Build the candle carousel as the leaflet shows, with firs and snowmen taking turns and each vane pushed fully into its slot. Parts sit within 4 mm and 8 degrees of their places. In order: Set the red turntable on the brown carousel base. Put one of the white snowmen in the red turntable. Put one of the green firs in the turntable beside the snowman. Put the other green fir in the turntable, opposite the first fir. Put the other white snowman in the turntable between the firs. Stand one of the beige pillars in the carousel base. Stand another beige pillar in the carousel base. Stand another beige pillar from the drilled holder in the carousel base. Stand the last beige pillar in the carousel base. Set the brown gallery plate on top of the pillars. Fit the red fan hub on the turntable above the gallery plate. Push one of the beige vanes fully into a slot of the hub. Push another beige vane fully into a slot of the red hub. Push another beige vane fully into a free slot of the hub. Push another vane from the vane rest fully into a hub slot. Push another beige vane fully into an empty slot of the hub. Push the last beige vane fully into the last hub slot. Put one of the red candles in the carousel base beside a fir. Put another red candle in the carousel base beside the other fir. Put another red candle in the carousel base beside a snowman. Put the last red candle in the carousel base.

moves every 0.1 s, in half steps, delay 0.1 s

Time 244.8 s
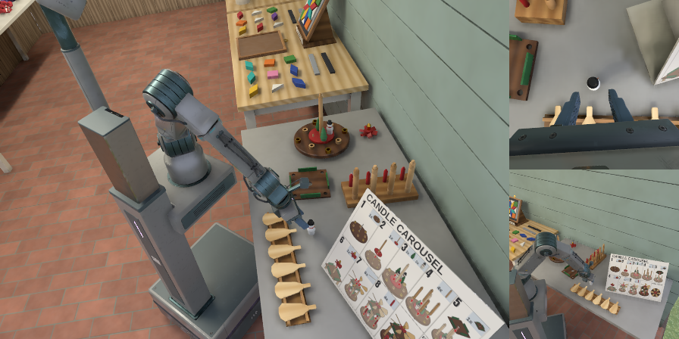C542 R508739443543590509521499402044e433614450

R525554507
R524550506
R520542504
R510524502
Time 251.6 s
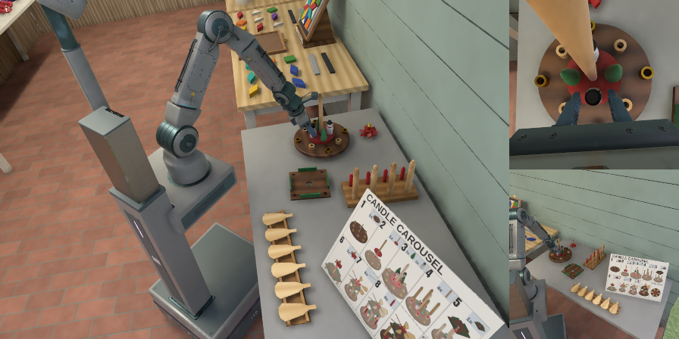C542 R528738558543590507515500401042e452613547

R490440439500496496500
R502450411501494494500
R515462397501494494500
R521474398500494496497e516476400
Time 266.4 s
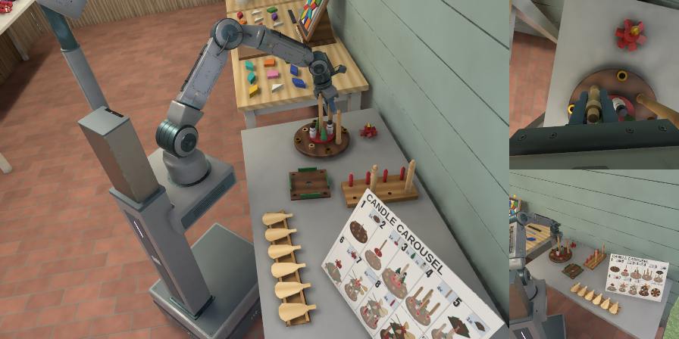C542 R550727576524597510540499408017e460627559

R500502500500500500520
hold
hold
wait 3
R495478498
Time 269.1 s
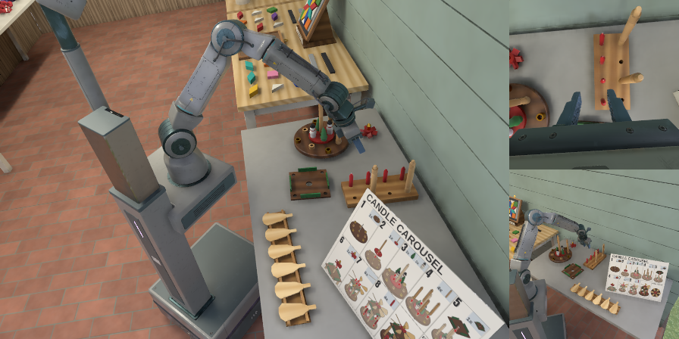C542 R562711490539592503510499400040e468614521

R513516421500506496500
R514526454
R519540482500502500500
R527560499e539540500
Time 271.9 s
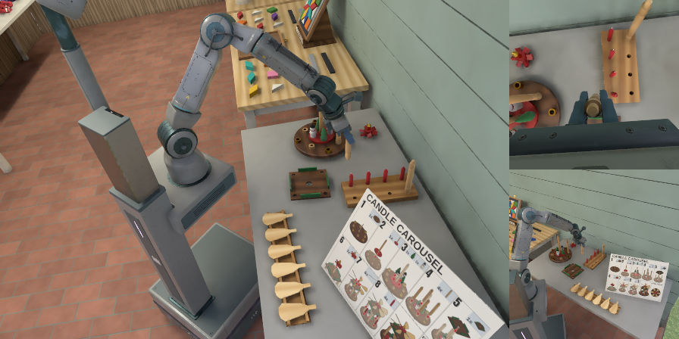C542 R554708504542591502507499400018e460609526

R432502599500496500500e435476533
R431506596500496500500
R431510596
R435512598502496501500
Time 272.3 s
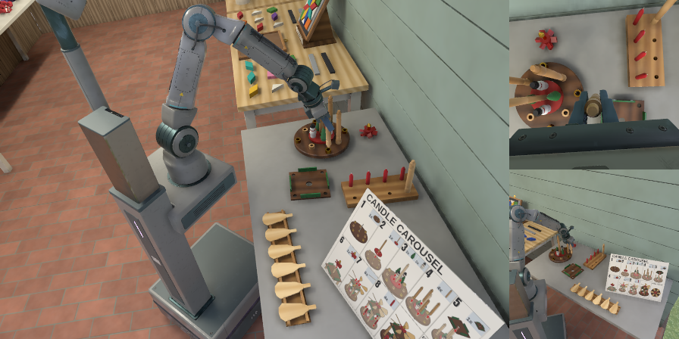C542 R540708524542591503510499401018e446604533

R439516600
R442520601500496500500
R451524605
R461528609499496502500
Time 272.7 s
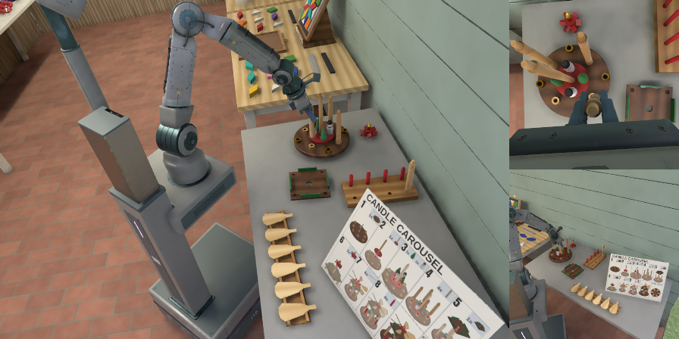C542 R527712545542591505513499401018e436602539

R476532610e482530571
R489534604e490536572
R500532583502498501500e501534557
R505522557e505526537
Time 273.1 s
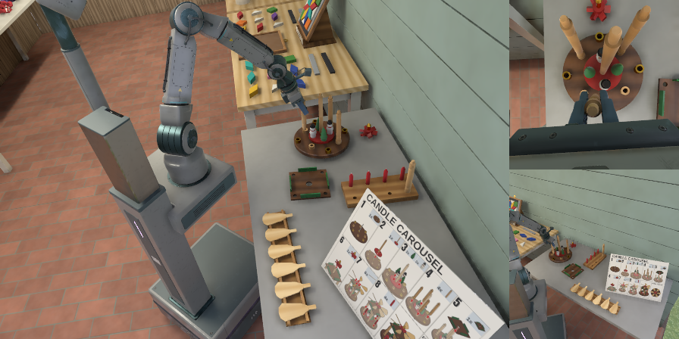C542 R523718567541591505514499401018e431608553

R508510527e505514518
Re503504503
R500500500
hold
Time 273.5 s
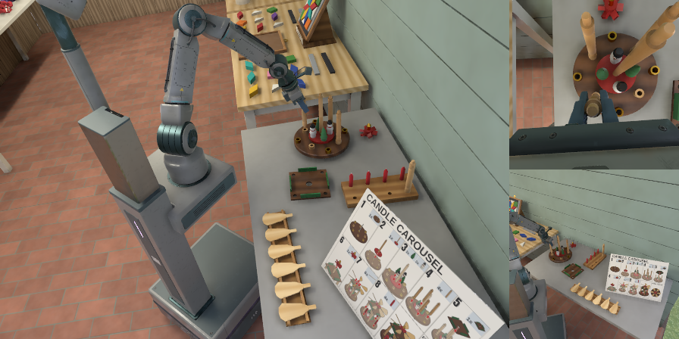C542 R524720572541591506515500401018e432612558

hold
hold
R502508501
R502518501
R502522501
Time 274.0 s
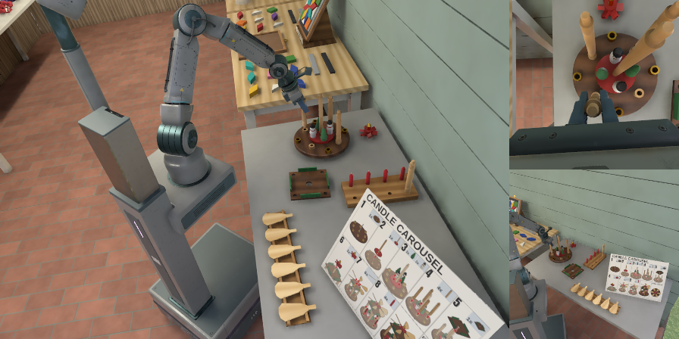C542 R524721572541591506515500401018e433612558

R500520500
R498516499
R500516500
R500510500
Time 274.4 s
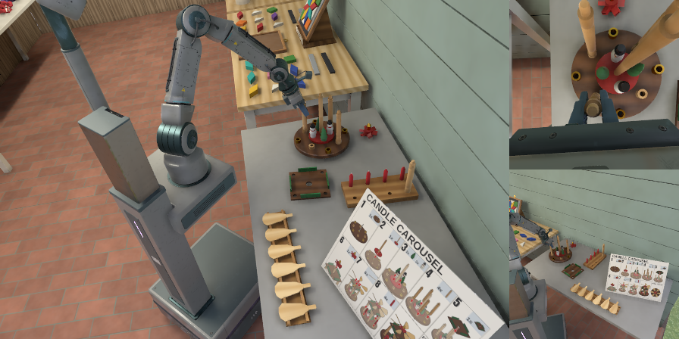C542 R524725572541591506515500401018e435613559

hold
R500502500
hold
R500502500498500499520
hold
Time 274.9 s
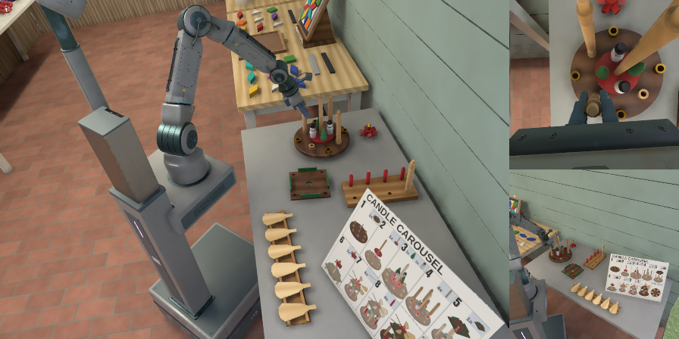C542 R524726572541591506515500401018e436613559

hold
hold
hold
hold
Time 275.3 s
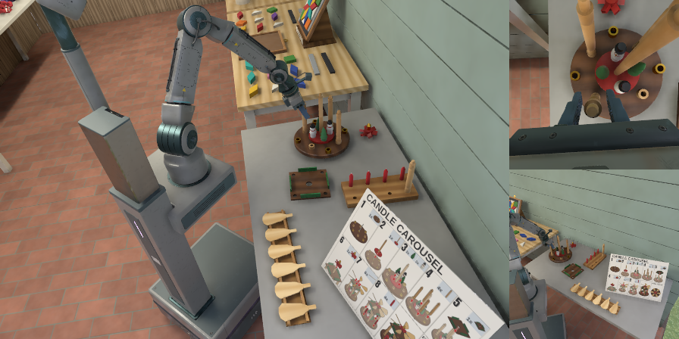C542 R524726572541591505515499401038e435614560

R498496499
R492480499
R480460496
R463440484
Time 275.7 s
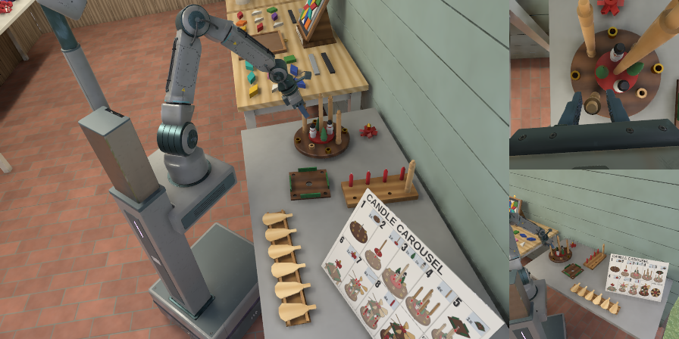C542 R523724572541591505515499401038e434613559

R454432471
R466444452500502500500
R488462438500504500500
R522480420500504500500
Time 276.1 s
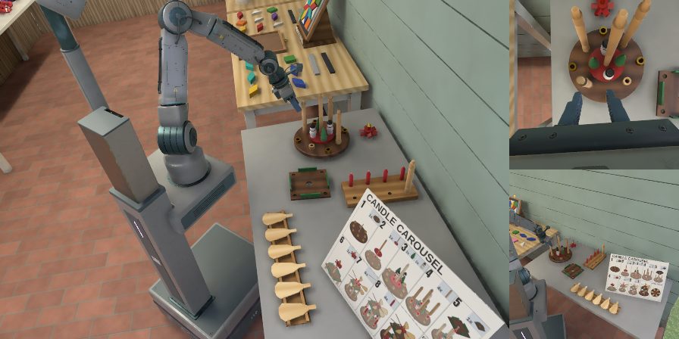C542 R516712565542591505514500401038e423605551

R546488406500504500500
R565494402500504500500
R572496405500504500500
R575500409
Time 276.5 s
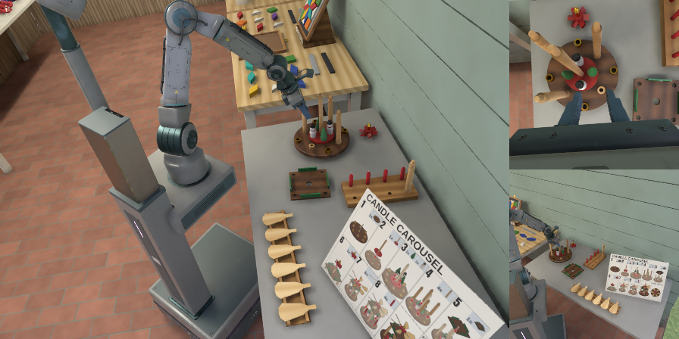C542 R526709546542591504511500401038e430602542

R578502412500504500503e572516481
R580504413e573522484
R581504415500502500500
R582504414500502500500
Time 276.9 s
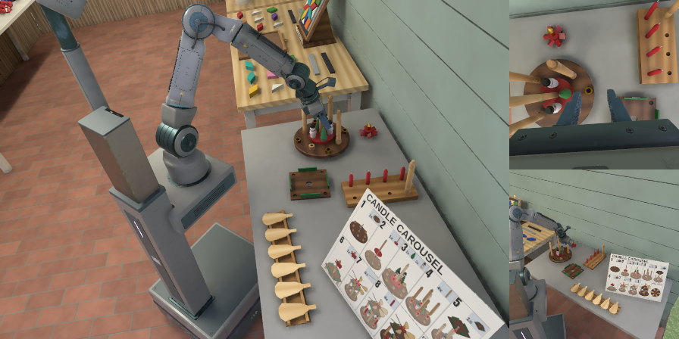C542 R542710528541591503509499400041e444605537

R582504414
R583504416498502499500
R582504418
R582504418501504498500
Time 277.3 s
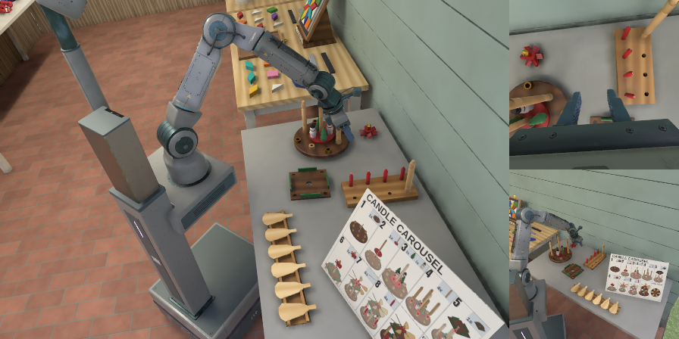C542 R559711510541591502508499400041e460611532

R583506416
R585506417
R585506417500502500500e572562460
R584506419e570568456
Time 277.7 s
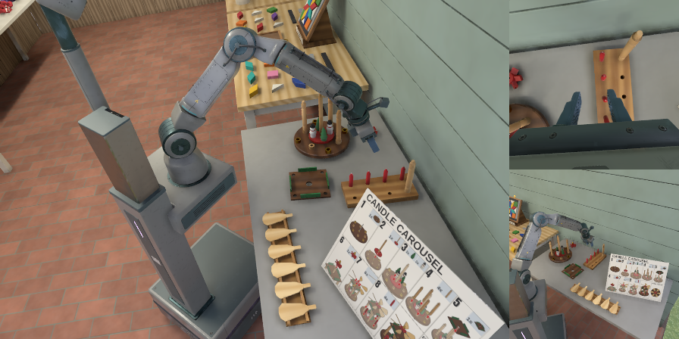C542 R576712493541591502506499400041e475621523

R581508420e565572448
R571506429
R558508443499502497500
R542522468
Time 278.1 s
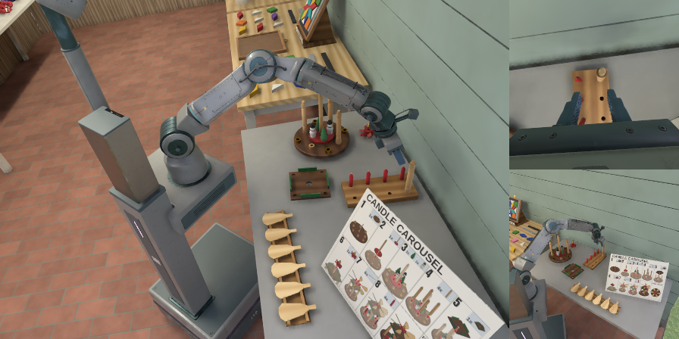C542 R591714478541591502506499400041e489636513

R531540490
R530558500
R531566503
R528562501
